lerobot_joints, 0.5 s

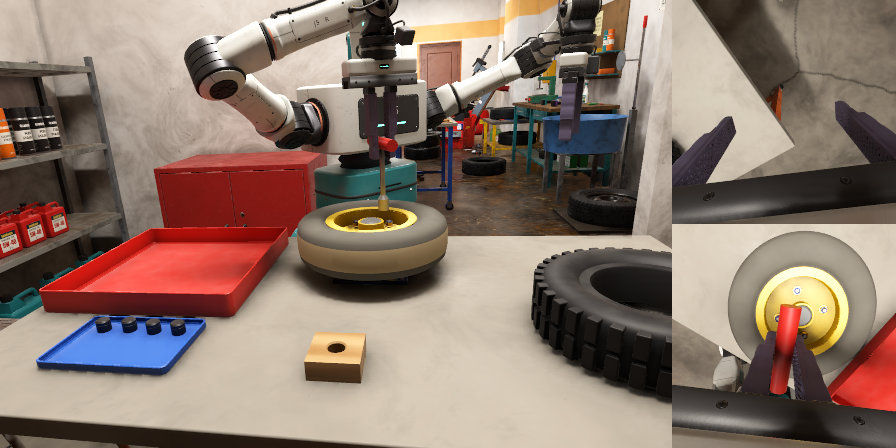R joints 125 52 -89 113 122 -106 -94, 351 -217 1082, 0 0 -100, -34 -94 0, 21. L joints 121 44 -97 87 -68 105 -114, 470 249 1078, 0 0 -100, -34 94 0, 128. Torso joints 303. Base. Camera 973 -776 1197, -78 55 -29, 59 80 -6
{"right_j1.pos": 124.9, "right_j2.pos": 51.7, "right_j3.pos": -89.4, "right_j4.pos": 113.1, "right_j5.pos": 121.8, "right_j6.pos": -106.1, "right_j7.pos": -94.0, "right_grip.pos": 16, "left_j1.pos": 121.5, "left_j2.pos": 43.6, "left_j3.pos": -97.3, "left_j4.pos": 87.5, "left_j5.pos": -67.8, "left_j6.pos": 105.4, "left_j7.pos": -114.5, "left_grip.pos": 100, "t1.pos": 302.9, "forward.pos": 0.0, "left.pos": 0.0, "turn_left.pos": 0.0}

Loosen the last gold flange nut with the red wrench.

{"right_j1.pos": 133.0, "right_j2.pos": 55.4, "right_j3.pos": -99.0, "right_j4.pos": 113.2, "right_j5.pos": 123.0, "right_j6.pos": -104.6, "right_j7.pos": -34.0, "right_grip.pos": 0, "left_j1.pos": 121.5, "left_j2.pos": 43.7, "left_j3.pos": -97.3, "left_j4.pos": 87.6, "left_j5.pos": -67.8, "left_j6.pos": 105.3, "left_j7.pos": -114.4, "left_grip.pos": 100, "t1.pos": 303.3, "forward.pos": 0.1, "left.pos": -0.1, "turn_left.pos": 0.0}
